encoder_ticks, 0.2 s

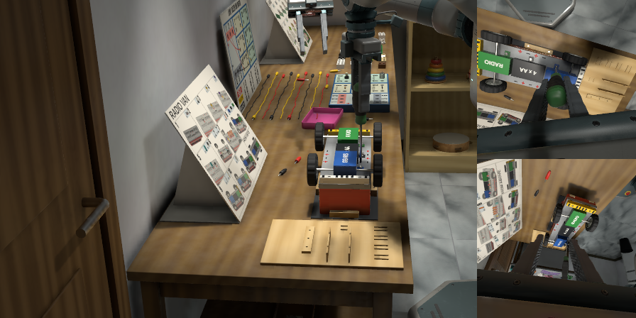R joints 96 59 -74 108 125 -76 -37, 544 -192 316, 0 66 -75, -100 0 0, 52. L joints 133 36 -119 124 119 -72 88, 465 161 254, 0 0 -100, -24 97 0, 29. Torso joints 608. Base. Camera 718 1789 760, 3 -93 -36, -100 -1 -6
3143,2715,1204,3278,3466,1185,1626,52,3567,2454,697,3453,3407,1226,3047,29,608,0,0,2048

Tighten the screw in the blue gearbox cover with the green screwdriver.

3143,2714,1204,3278,3466,1185,1627,52,3590,2444,665,3452,3421,1249,3223,19,608,0,0,2048
